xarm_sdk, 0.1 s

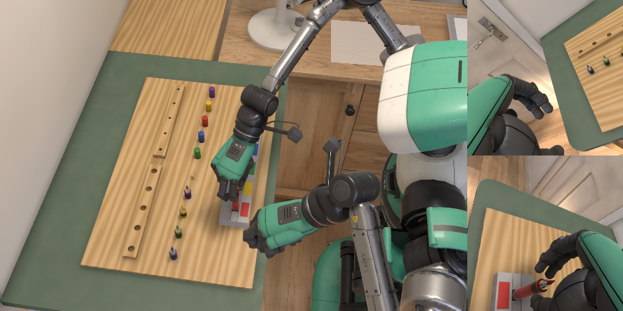R 482 48 120, 0 1 -100, 43 90 1, 26, tips 13 27 124, 24 67 125, 6 69 126, -10 42 57, -22 41 51. L 381 249 279, 0 -1 -100, -99 -15 1, 42, tips 15 -18 124, 23 -75 125, 6 -75 125, -10 -40 66, -21 -39 59. Base. Camera 387 698 1121, 9 -59 -80, -99 -15 0
right.set_servo_cartesian([481.8, 48.4, 120.2, 179.3, -0.1, 154.5])
right.set_gripper_position(229)
right.move_thumb(12.9, 27.1, 124.4)
right.move_index(24.4, 67.0, 125.1)
right.move_middle(6.1, 68.8, 125.8)
right.move_ring(-9.7, 42.0, 56.8)
right.move_little(-22.2, 40.7, 51.5)
left.set_servo_cartesian([380.9, 248.6, 279.4, 179.6, -0.5, -81.5])
left.set_gripper_position(370)
left.move_thumb(15.1, -18.1, 124.3)
left.move_index(23.4, -74.8, 125.5)
left.move_middle(6.3, -75.0, 125.2)
left.move_ring(-10.3, -40.2, 66.3)
left.move_little(-21.3, -39.5, 59.1)
base.move(0.0, 0.0, 0.0)

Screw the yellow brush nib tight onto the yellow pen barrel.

right.set_servo_cartesian([481.5, 48.3, 147.7, 179.3, -0.1, 155.0])
right.set_gripper_position(359)
right.move_thumb(14.5, 18.9, 124.3)
right.move_index(24.4, 74.2, 125.1)
right.move_middle(6.1, 74.3, 125.3)
right.move_ring(-9.7, 41.0, 62.4)
right.move_little(-21.2, 39.7, 56.6)
left.set_servo_cartesian([380.7, 248.5, 279.5, 179.7, -0.5, -81.5])
left.move_thumb(15.2, -17.3, 123.9)
left.move_index(23.4, -74.9, 125.4)
left.move_middle(6.2, -75.0, 125.1)
left.move_ring(-10.3, -40.3, 66.4)
left.move_little(-21.0, -39.5, 59.1)
base.move(0.0, -0.1, 0.0)
